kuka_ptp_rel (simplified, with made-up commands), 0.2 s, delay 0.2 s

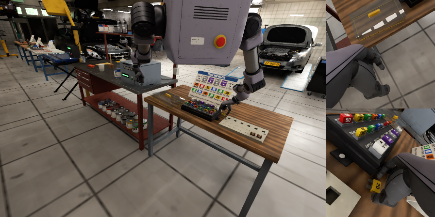R joints 6 33 58 76 -58 -82, 394 -469 14, 0 1 -100, 70 71 1, 23, tips 15 20 124, 23 73 126, 5 43 75, -11 40 67, -27 37 60. L joints 55 -1 32 6 -90 -46, 598 259 217, -46 34 -82, -51 65 56, 24, tips 15 -20 124, 23 -73 125, 5 -44 74, -11 -40 66, -27 -38 59. Torso joints 664. Base. Camera -666 255 631, 88 -16 -46, -16 -99 4

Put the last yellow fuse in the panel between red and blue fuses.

R: PTP_REL {A1 0.22, A2 -0.06, A3 -0.40, A4 0.03, A5 0.00, A6 -0.27}
R: GRIP(17.3)
R: SET_thumb({thumb_x 0.0, thumb_y 5.8, thumb_z -0.1})
R: SET_index({index_x 0.0, index_y -5.3, index_z -0.2})
L: GRIP(23.6)
